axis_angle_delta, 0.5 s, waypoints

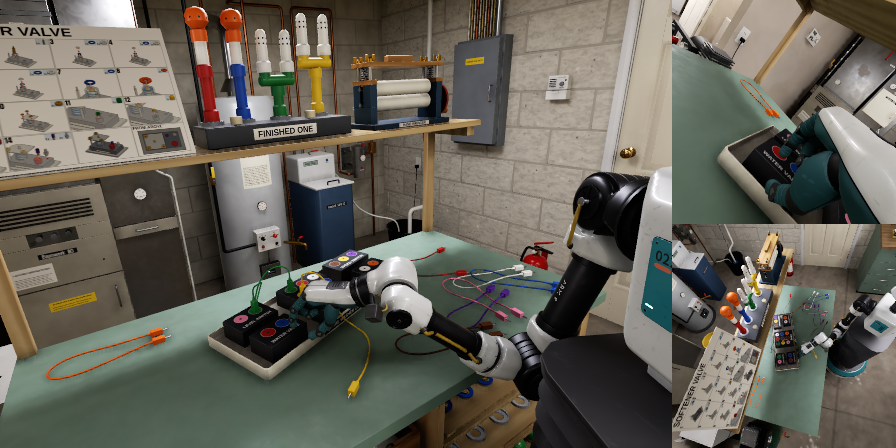R 547 -295 95, 50 -12 -86, 82 -24 51, 16, tips 15 25 124, 15 69 125, 6 44 74, -10 40 66, -21 39 60. Base. Camera 477 375 547, -1 -95 -32, -100 3 -6

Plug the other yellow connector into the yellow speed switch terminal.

position: -0.3 1.3 0.1; rotation: 0.73 -0.60 0.33 6.9; gripper: 1.6; thumb: 0.0 0.0 0.0; index: 0.0 -0.1 0.0; middle: 0.0 0.0 0.0; ring: 0.0 0.0 -0.1; little: 0.0 0.0 0.0
base: 0.0 0.0 0.0
